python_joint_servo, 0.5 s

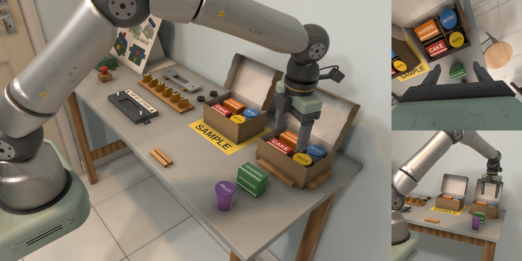R joints 36 39 7 74 -5 67 -10, 565 -322 156, 1 0 -100, -31 -95 0, 80. Torso joints 461. Base. Camera 11 -663 610, 50 64 -59, 79 -62 0
arm.servo_j([0.628, 0.682, 0.126, 1.289, -0.083, 1.171, -0.180])
arm.gripper.move(0.080)
torso.move(0.461)
base.move(0.000, 0.000, 0.000)

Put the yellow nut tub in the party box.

arm.servo_j([0.717, 0.513, 0.213, 1.510, -0.120, 1.135, -0.481])
arm.gripper.move(0.100)
